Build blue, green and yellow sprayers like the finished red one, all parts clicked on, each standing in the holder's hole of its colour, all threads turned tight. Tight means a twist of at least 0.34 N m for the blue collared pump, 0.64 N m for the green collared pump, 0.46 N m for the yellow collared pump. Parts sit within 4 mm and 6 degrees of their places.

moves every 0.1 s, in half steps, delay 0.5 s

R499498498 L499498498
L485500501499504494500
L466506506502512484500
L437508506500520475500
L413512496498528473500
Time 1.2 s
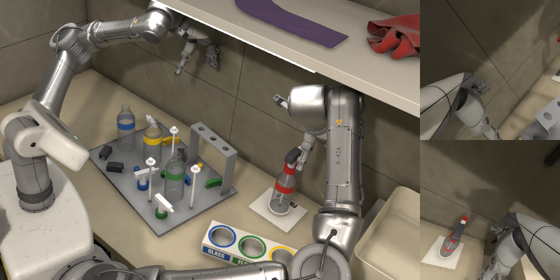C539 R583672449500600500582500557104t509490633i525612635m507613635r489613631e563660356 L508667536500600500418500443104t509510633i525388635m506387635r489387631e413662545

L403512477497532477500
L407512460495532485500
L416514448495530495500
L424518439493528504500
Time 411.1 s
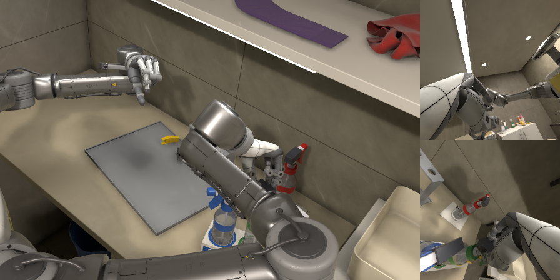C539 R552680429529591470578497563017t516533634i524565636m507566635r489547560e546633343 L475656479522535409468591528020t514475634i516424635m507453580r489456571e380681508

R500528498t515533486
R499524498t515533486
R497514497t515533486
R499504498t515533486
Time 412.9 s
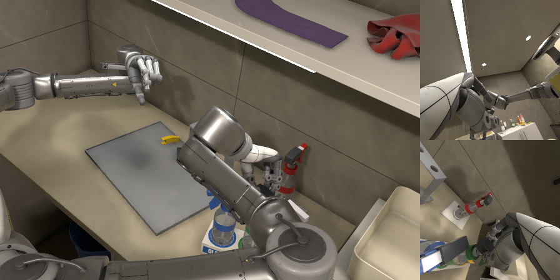C539 R552683429528591470577497563017t516532634i524565635m507566635r489547560e546635343 L475656479522535409468591528020t514475634i516424635m507453580r489456571e380681508

R499490498t516533486e500492502
R499474498t516533486e497480503
R499462498t516533486
R499460498t516533486
R499462498t516533486
R499466498t516533486
R498466501500498498500t516533486
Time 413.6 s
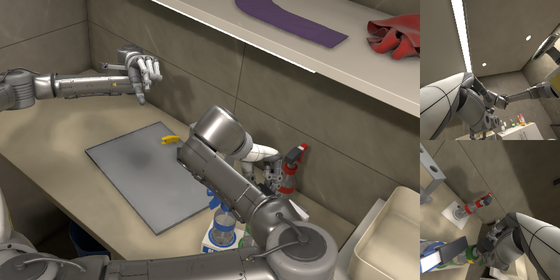C539 R552682429528591470578497563017t516532634i524565635m507566635r489547560e546635343 L475655479522535409468591528020t514475634i516424635m507453580r489456571e380681508

R498464510501492494500t516533486
R489462528502480484500t516533486
R476462552501462469500t516533486
R461468563496450462500t516533486
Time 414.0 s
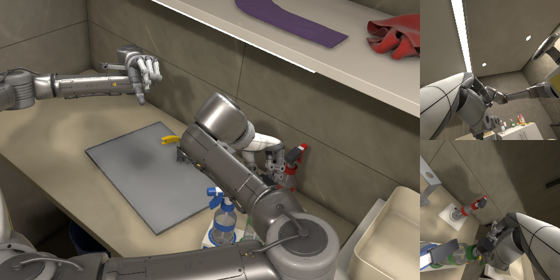C539 R551675429528591470577497563017t516532634i524565635m507566635r489547560e546630342 L475656479522535409468591528020t514475634i516424635m507453580r489456571e380681508

R449474560488444462500t516533486m499485493e490484535
R439480552481442465500t516533486e488478532
R432484544477442468500t516533486e486478532
R426488534472444469500t516533486e487478530
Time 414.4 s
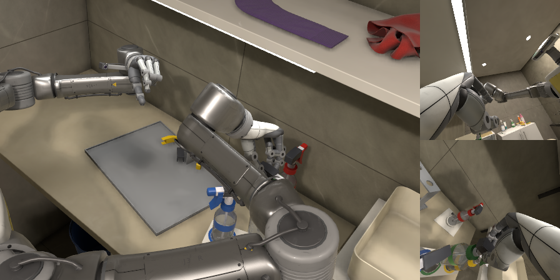C539 R551667433539588474570490571017t516532634i524565635m507566635r489547560e545627344 L475656479522535409468591528020t514475634i516424635m507453580r489456571e380681508

R423492529468444470500t516533486e485474529
R420494527466446471500t516533486e482470533
R415498521463446473500t516533486e478466534
R414500515463446475500t516533486 L502492500498502510500t501497500i500504500
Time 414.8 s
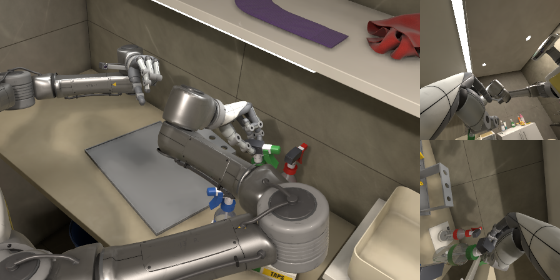C539 R541662447569572488532485594017t516532634i524565635m507566635r489547560e543623351 L475656479522535409468591528020t514475634i516424635m507453580r489456571e380681508

R411500512462446477500t516533486 L508484510495506523500i500504499
R409502510462448479500t516533486 L516486520491510541500t501487497i501513497m500500498r500500498
R404506507461446483500t516533486 L523500532487512555500t500499500i500502500m499500501r500500501
R401510504462444487500t516533486 L526522537486514562500t500496499i500503499m499500500r500501500
